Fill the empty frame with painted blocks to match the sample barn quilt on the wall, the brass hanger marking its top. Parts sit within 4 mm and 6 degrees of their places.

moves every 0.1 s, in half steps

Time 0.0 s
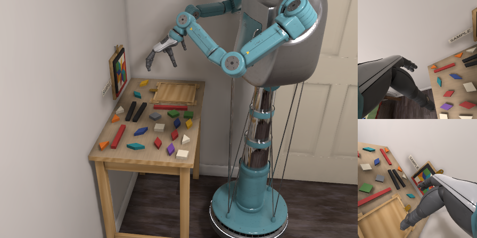C533 R494693729500600500403500477096t515488623i521606624m504606625e582641767 L480669616500600500597500523096t515512623i521394624m504394625e553652577

hold
Rm500498500
Ri498500500m500481499
Ri496500500m500456485
Ri495500500m501445462
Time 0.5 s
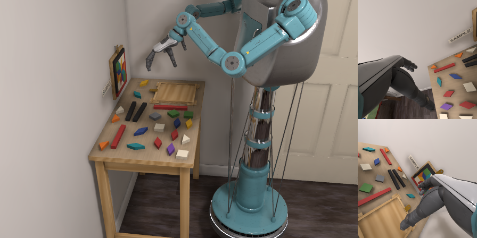C533 R494693729500600500403500477086t515488623i518605624m504573618e582641767 L480669616500600500597500523096t515512623i521394624m504394625e553652577

Rm502459456
Ri498500500
Rm501496487
Rm501499493
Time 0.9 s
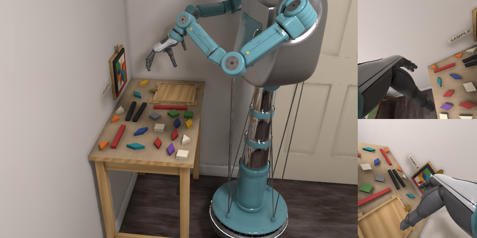C533 R494693729500600500403500477072t515488623i516605624m506544579e582641767 L480669616500600500597500523096t515512623i521394624m504394625e553651577

Ri499499500m500500495
R497496494500498500500t500506501i499494501 L501500492
R492490483500496500500t500511501i500489501 L504500482500498500500e502498480
R480486461500492500500t500512501i500486498 L509500461500494500500e503494456
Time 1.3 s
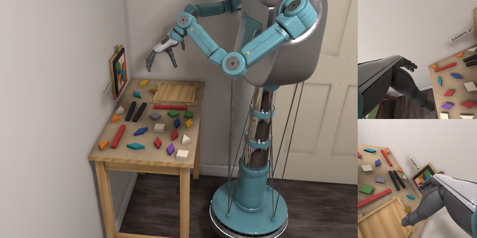C533 R493692727500600500403500475059t515496624i515596625m506544574e581641767 L481669614500600500597500524096t515512623i521394624m504394625e553651575

R467488438500488500500t500511499i500487493 L514500435500490500500e506490432
R456490416500482500500t500511493i500487485 L521502412500486500500e513484409
R448496399500478500500t500512486i501488485e414538458 L525500394500484498500e525486404
R443498388500476500500t500511484i500495492e411554435 L526500382500484498500e539494412
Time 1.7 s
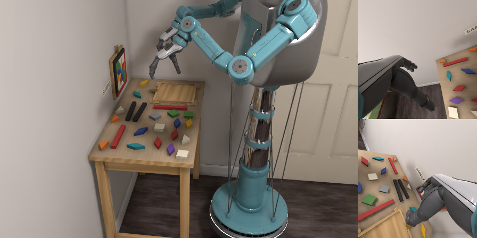C533 R483690708501600500408501462034t516512615i516578609m506544574e565645762 L485669594500600500594500534096t515512623i521394624m504394625e556649557

R438498380498474500500t500507489i500497496 L529500377500482498500
R436498376498472502500t500505495i500498499 L529500373500480500500
R435498373500472502500t500503500m500500499 L529500375500482500500
R435496373500474502500t500500499m501500500 L525500388500484500500
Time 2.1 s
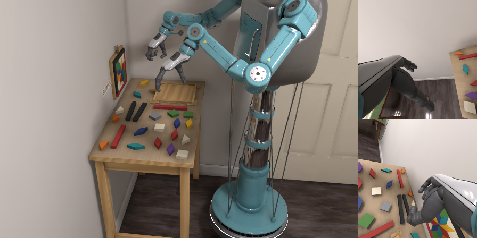C533 R469690681501600501417501444027t516518608i516576608m506544574e545654743 L492669567500600500589500547096t515512623i521394624m504394625e568649541

R436496376500474502500t500501499 L520500414500488500500
R436498378498474502500 L513500441500492498500
R438500382498474502500 L506500466498494498500
R444500395498478502500m499500500 L502500484
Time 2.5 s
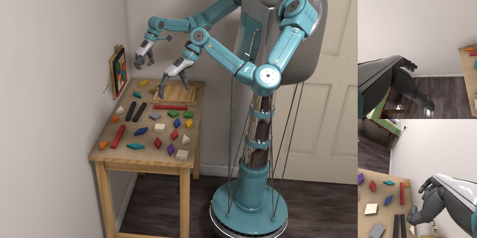C533 R456690655501600500430501429026t516518607i516575608m507544574e529653719 L494669556500600500586500552096t515512623i521394624m504394625e574648535

R458500416500482502500
R470500444500488502500 L502500500
R483500470498494502500
R491500487
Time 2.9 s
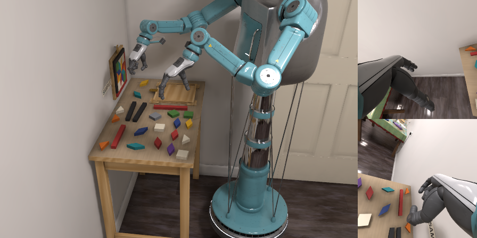C533 R450690644500600500436500423026t516518607i516575608m506544574e522648705 L494669555500600500586500552096t515512623i521394624m504394625e574648534

hold
R498500500500500500500
hold
hold
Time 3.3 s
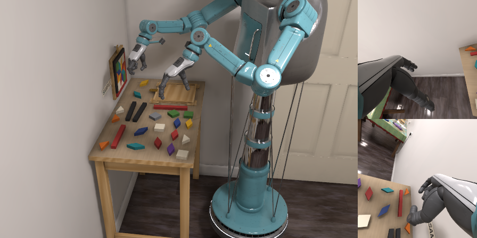C533 R450690644500600500436500423026t516518607i516575608m506544574e522647704 L494669555500600500586500552096t515512623i521394624m504394625e574648534

B502502504
B507509517
B514518535
R499502492 L497504490502500500500 B519524547
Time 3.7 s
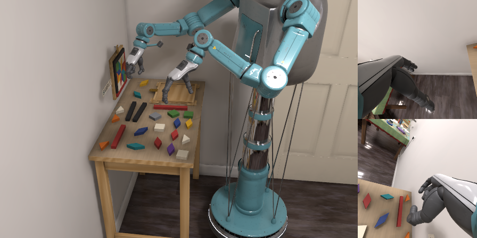C533 R448690627500600500442500419026t516518607i516575608m506544574e517647695 L499668542500600499582500558096t515512623i521394624m504394625e578648528

B520524547
B516519537
B508510520
hold
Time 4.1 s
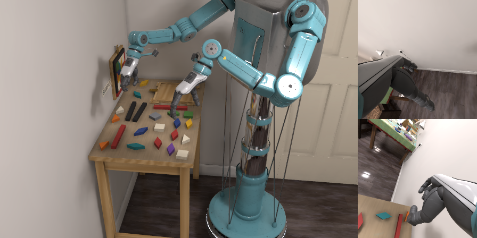C533 R446690603500600501450501414026t516518607i516575608m506544574e507647675 L504669523500600500576500565096t515512623i521394624m504394625e587648516

hold
hold
hold
hold
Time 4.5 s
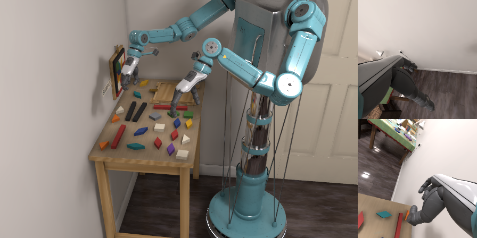C533 R446690604500600500449500414026t516518607i516575608m506544574e507648676 L504669524500600500576500565096t515512623i521394624m504394625e587648517

hold
hold
hold
hold
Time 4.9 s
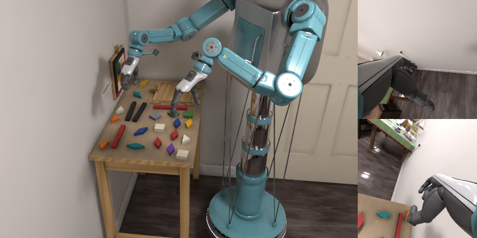C533 R446690605500600500449500414026t516518607i516575608m506544574e507648676 L504669525500600500576500565096t515512623i521394624m504394625e587648517

hold
R500504500 L500502500
R500510500e500512498 L500510500e499516506
R500520500e500524498 L500520500e497532508
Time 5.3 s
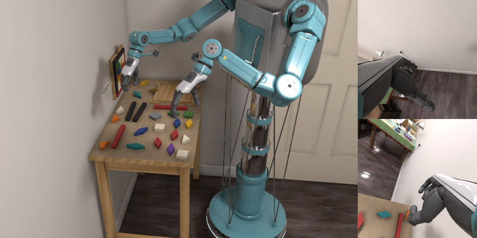C533 R446692604500600500449500414026t516518607i516575608m506544574e507648676 L504671524500600500576500565096t515512623i521394624m504394625e587649517

R500530500e500534498 L500530500e497542508
R500536500e500542498 L500536500e497546508
R500544500e500546498 L500546500e499552508
R500552500e502548498 L500552500e501556508
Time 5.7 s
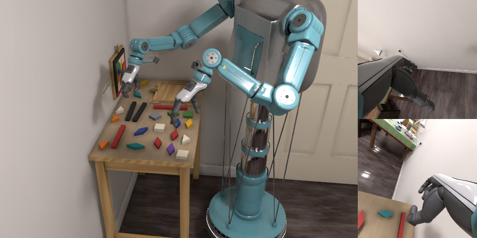C533 R446700604500600500449500414026t516518607i516575608m506544574e507657675 L504679524500600500576500565096t515512623i521394624m504394625e587659519

R500550500e502548498 L498550500e499552508
R500544500e500546500 L500544500e497548506
R500542500e498544500 L500542500e498548504
R500540500e498544500 L500540500e498546502
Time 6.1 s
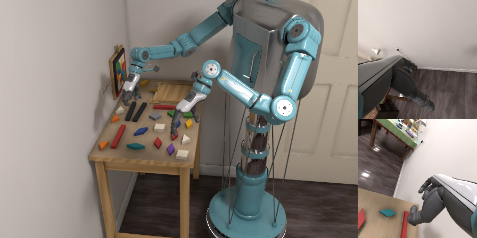C533 R446710604500600500449500414026t516518607i516575608m506544574e508667675 L504689524500600500576500565096t515512623i521394624m504394625e586670520

R500542500e498544500 L500540500e498546502
R500540500e498544500 L500540500e496546503
R500542500e498544500 L500542500e498546504
R500540500e498544502 L500540500e498546502
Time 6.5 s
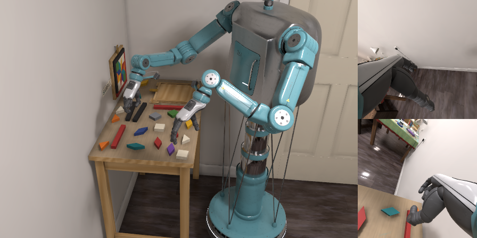C533 R446719604500600500449500414026t516518607i516575608m506544574e507677675 L504698524500600500576500565096t515512623i521394624m504394625e586680521

R500540500e496544502 L500540500e496546502
R500542500e498546502 L500542500e496548502
R500542500e496546500 L500542500e496546502
R500538500e496544502 L500540500e494546501
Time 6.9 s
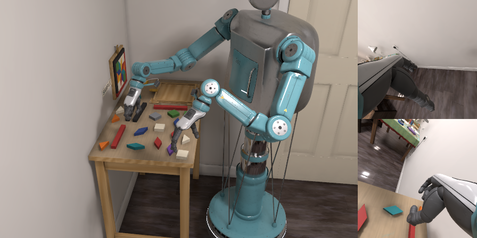C533 R446728604500600500449500414026t516518607i516575608m506544574e507687676 L504707524500600500576500565096t515512623i521394624m504394625e585691521

R500540500e496546502 L500540500e496546502
R500542500e496546500 L500542500e496548502
R500540500e496546502 L500540500e494546501
R500538500e496546502 L500540500e494546501
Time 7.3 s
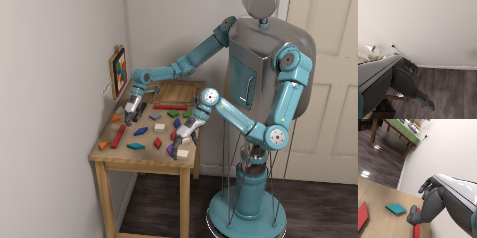C533 R446737604500600500449500414026t516518607i516575608m506544574e506697676 L504716524500600500576500565096t515512623i521394624m504394625e585701522

R500542500e496546502 L500542500e496548503
R500542500e496546502 L500540500e496548503
R500540500e496546502 L500540500e494546501
R500538500e496546502 L500538500e492546501
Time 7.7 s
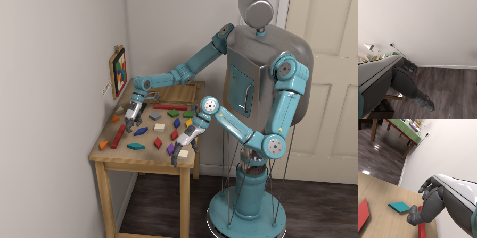C533 R446746604500600500449500414026t516518607i516575608m506544574e505707677 L504725524500600500576500565096t515512623i521394624m504394625e584711522

R500540500e496546502 L500540500e494548503
R500540500e494546501 L500538500e494548503
R500534500e494546503 L500536500e492548503
R500526500e492544503 L500528500e486546502
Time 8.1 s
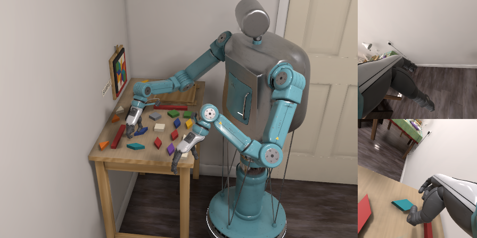C533 R446754604500600500449500414026t516518607i516575608m506544574e504717678 L504733524500600500576500565096t515512623i521394624m504394625e583722523

R500518500e494532503 L500518500e489534505
Re496516502 L500508500e493520505
Le497506506
hold
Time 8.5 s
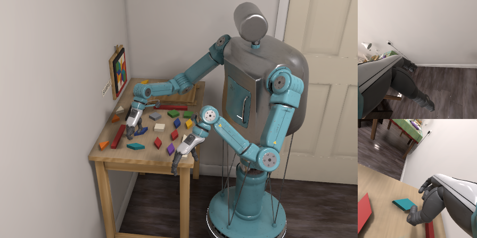C533 R446755604500600500449500414026t516518607i516575608m506544574e503721678 L504734524500600500576500565096t515512623i521394624m504394625e581727523

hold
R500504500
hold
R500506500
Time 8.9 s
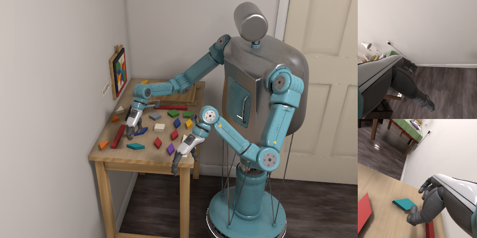C533 R446755604500600500449500414026t516518607i516575608m506544574e503721678 L504734524500600500576500565096t515512623i521394624m504394625e581727524

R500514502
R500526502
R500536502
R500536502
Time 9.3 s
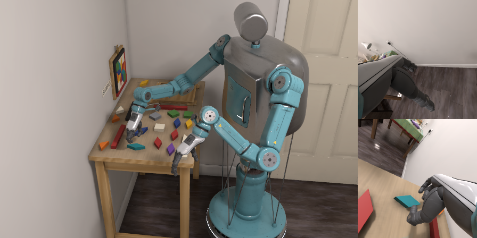C533 R446761605500600500449500414026t516518607i516575608m506544574e505722678 L504734524500600500576500565096t515512623i521394624m504394625e581727524

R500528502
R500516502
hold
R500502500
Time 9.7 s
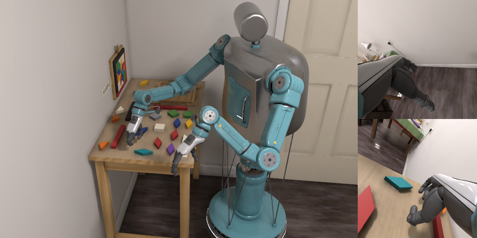C533 R446764605500600500449500414026t516518607i516575608m506544574e505723678 L504734524500600500576500565096t515512623i521394624m504394625e581727524

hold
hold
R507482493
R514468484
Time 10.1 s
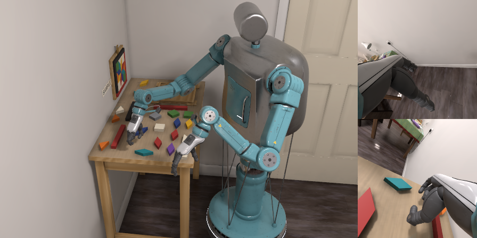C533 R447762604500600500449500414026t516518607i516575608m506544574e505723678 L504734524500600500576500565096t515512623i521394624m504394625e581727524

R524476471500498500500
R533496460
R535510458500498500500
R531518463500498500500
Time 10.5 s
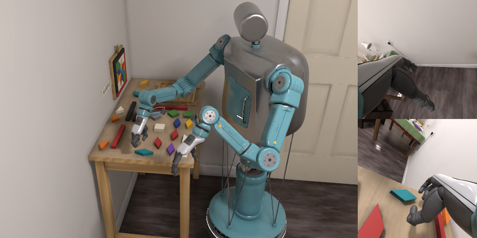C533 R453761596500600500451500413026t516518607i516575608m506544574e507724674 L504734524500600500576500565096t515512623i521394624m504394625e581727524

R521520474
R510520487
R505512495
hold
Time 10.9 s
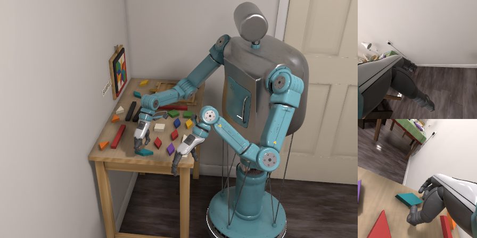C533 R456764593500600500451500413026t516518607i516575608m506544574e508726672 L504734524500600500576500565096t515512623i521394624m504394625e581727524

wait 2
R502502496500498500500
R507504493
R507508493500498500500
R504512497t501501500
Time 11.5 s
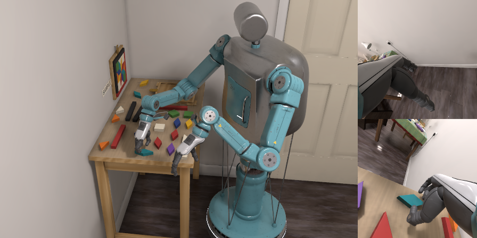C533 R457765592500600500452500412026t516518607i516575608m506544574e509726671 L504734524500600500576500565096t515512623i521394624m504394625e581727524

R502516500t501503499i501497499m500500499
R502518500t501502500m501500500
R500514500t501507500i501493500
R500508500t501509500i500496500m500500501
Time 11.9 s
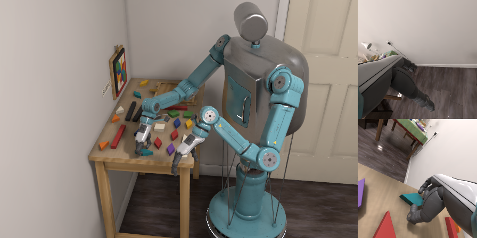C533 R457768592500600500452500412021t517522606i517572607m507544574e509727671 L504734524500600500576500565096t515512623i521394624m504394625e581727524

Rt501508500i500496501
Rt500502500i500499500
Rt499498499i501494498m500500499
Rt500502497i502490496m500500497
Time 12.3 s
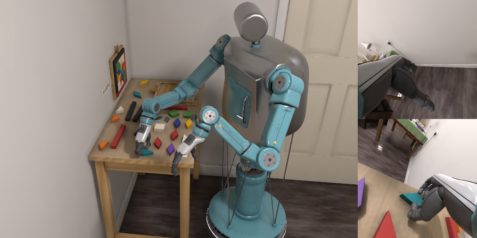C533 R457769592500600500452500412017t517525607i517570608m506544575e510727671 L504734524500600500576500565096t515512623i521394624m504394625e581727524

Rt500506497i502489496
Rm500500497
R500496500t501510497i502489496m500500497
R500486500m500500497
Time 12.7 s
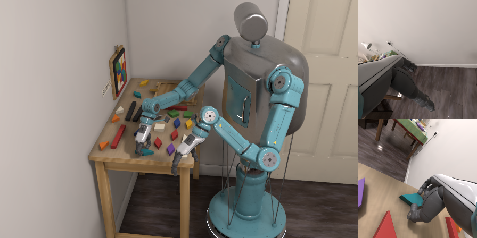C533 R457768592500600500452500412018t517523607i518568608m506544571e510727671 L504734524500600500576500565096t515512623i521394624m504394625e581727524

R501468506m500500497
R502454518498498500500
R505452543498496498500t500510496i501489496m500500497
R512458570498494496500
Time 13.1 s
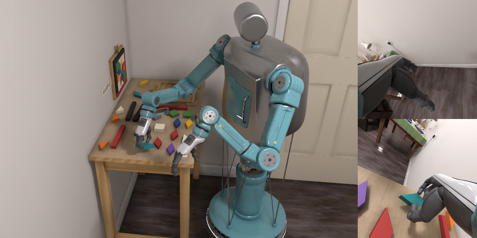C533 R458760597501600499453500412018t517523607i518568608m506544567e508726676 L504734524500600500576500565096t515512623i521394624m504394625e581727524

R518472601500492496500m500500497
R521486627500492498500
R523496644498490498500m500501497
R526500650500488498500
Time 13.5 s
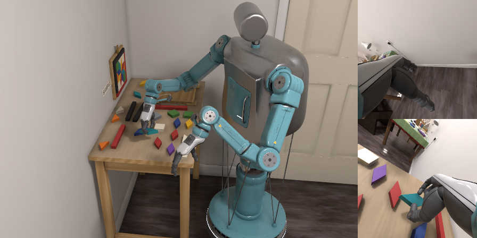C533 R462756622502600498459499409018t517523607i517568608m506544564e513726699 L504734524500600500576500565096t515512623i521394624m504394625e581727524

R526502650500488498500
R527502648500490498500
R524500650500490498500e559450612
R524500650500490498500e562442602
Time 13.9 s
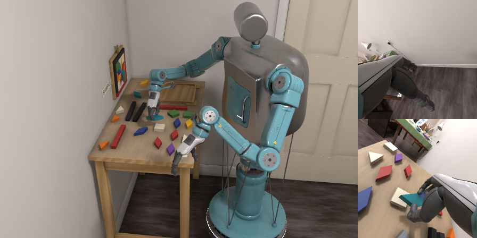C533 R468756654502600499466499406018t517523607i517568608m506545563e524718726 L504734524500600500576500565096t515512623i521394624m504394625e581727524

R524502650500488498500e564438588
R524502650502488500500e566442572
R524500650502490500500e566458552
R524500650502490498500e562476534
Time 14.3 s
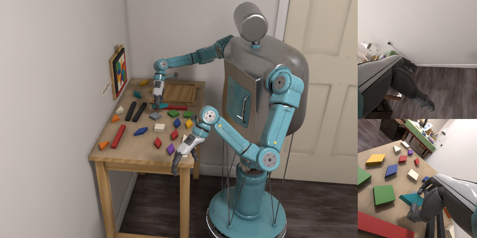C533 R473756686502600499474499403018t517523607i517568608m506545563e539707742 L504734524500600500576500565096t515512623i521394624m504394625e581727524

R524502650502490498500
R526504650502490498500
R526508650500490498500
R525512646500490498500
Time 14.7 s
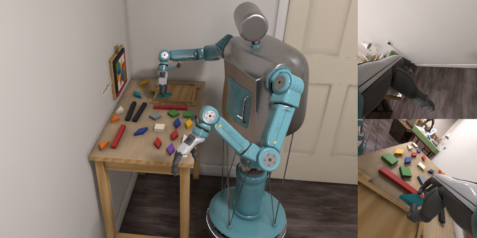C533 R478756718502600499481499402018t517523607i517568608m506545563e548705745 L504734524500600500576500565096t515512623i521394624m504394625e581727524

R521514627502490498500
R516512601502492500500
R512510568
R507510539502498498500
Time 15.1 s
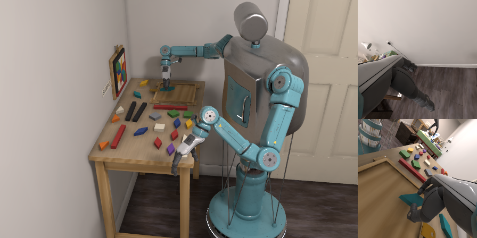C533 R482759739502600498487498401018t517523607i517568608m506545563e547702746 L504734524500600500576500565096t515512623i521394624m504394625e581727524

R504510519
R501506508
R500502502502500500500
R500500500
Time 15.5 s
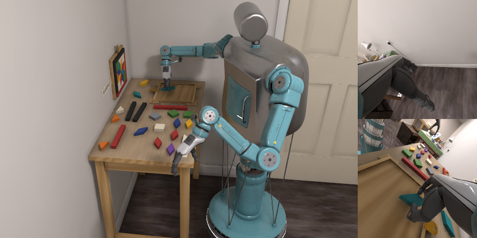C533 R482760742503600499488500401018t517523607i517568608m506545563e546702746 L504734524500600500576500565096t515512623i521394624m504394625e581727524

hold
R502502500502502500500
R504506498506502503500
R506514499505502505500
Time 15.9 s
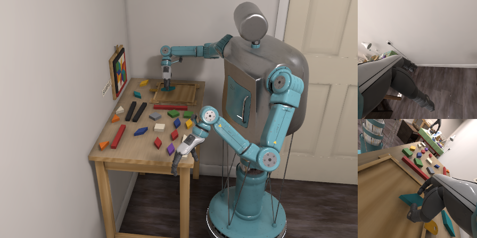C533 R483761742502600502487502401018t517523607i517568608m506545563e548702746 L504734524500600500576500565096t515512623i521394624m504394625e581727524

R504520498
R500522500
R500520500
R500514500t500505498i501494498
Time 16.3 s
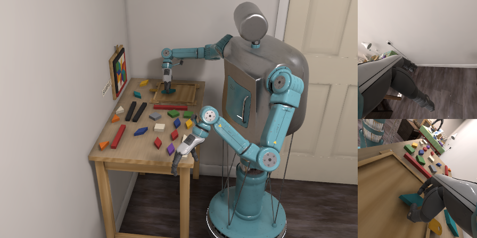C533 R483765741501600503486503401018t517523607i517568608m506545563e548704745 L504734524500600500576500565096t515512623i521394624m504394625e581727524

R500508500t501500500i500499500
Rt500499500i500501500
Rt500498500i500502500
Rt499497500i500503500
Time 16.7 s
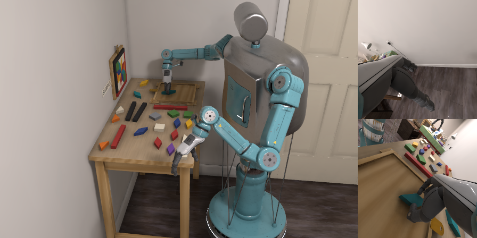C533 R483766741501600502486503401020t518522607i517569608m506545563e548705745 L504734524500600500576500565096t515512623i521394624m504394625e581727524

Rt499498500i499504500m500499503
Rt499500499m500499506
R500496500m500500507
R500488500i500500499m500500506
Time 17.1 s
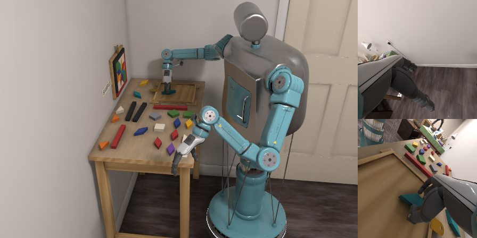C533 R483766742501600502486503401022t517521607i517573608m506544568e548704745 L504734524500600500576500565096t515512623i521394624m504394625e581727524

R503476492t499495500i499505499m500500506e511488507
R508464483t499491505i499509504
R519462462498500500500
R530468437
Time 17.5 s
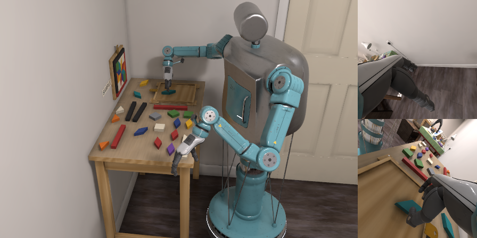C533 R485759737500600502486502401033t516514610i516580611m506544574e553703746 L504734524500600500576500565096t515512623i521394624m504394625e581727524

R541478410498500502500
R552490385496502502500
R560500368e562520485
R562504364
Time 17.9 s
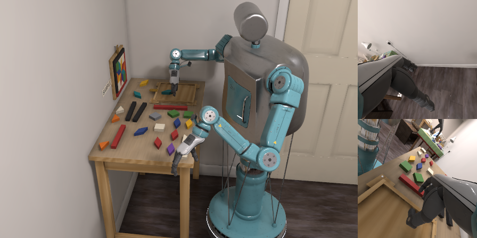C533 R496756714500600501485501401036t516512611i516581612m506544574e566707744 L504734524500600500576500565096t515512623i521394624m504394625e581727524

R560510364
R560518366
R552520383
R541518410
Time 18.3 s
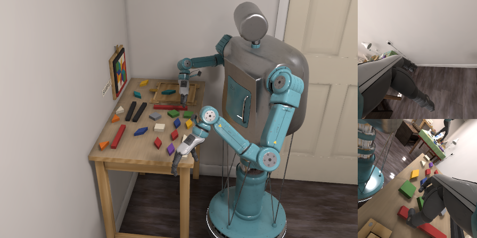C533 R508759687500600501485501401035t516512611i516581612m506544574e573711740 L504734524500600500576500565096t515512623i521394624m504394625e581727524

R525518441
R514518465
R508514485
R503506494
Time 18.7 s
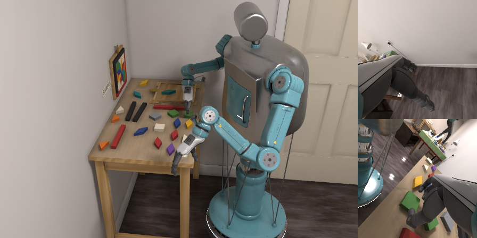C533 R512763678500600501485501401035t516512611i516581612m506544574e573714738 L504734524500600500576500565096t515512623i521394624m504394625e581727524

hold
hold
R500508500
R500518500t500502497i500498497
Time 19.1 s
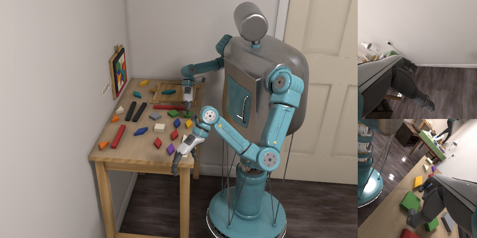C533 R512763678500600500485500401035t516512611i516581612m506544574e573714738 L504734524500600500576500565096t515512623i521394624m504394625e581727524

R500524500500502498500t500503500i500497500
R500524500t500502497i500498497
R500518500t501504497i501496497
R500510500t501508497
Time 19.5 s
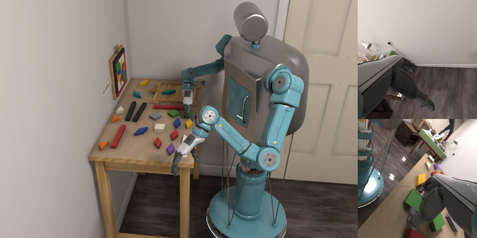C533 R512768678501600500484500401030t516515608i516578609m506544574e574715737 L504734524500600500576500565096t515512623i521394624m504394625e581727524

Rt500504498i500497499
Rt500500499i500499499
Rt500502499i501495499m500500499
Rt500504499i501494498m500500497
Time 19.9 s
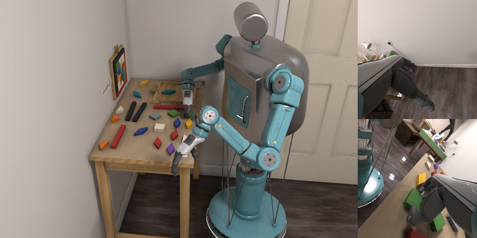C533 R512769678501600500484500401028t516517607i516576608m506544573e574716737 L504734524500600500576500565096t515512623i521394624m504394625e581727524

Rt500506499i501494499
R500490500t500507498i500493498m500500497
R500478502i501492498m500500497
R495462511500508500500t500508498m500500497
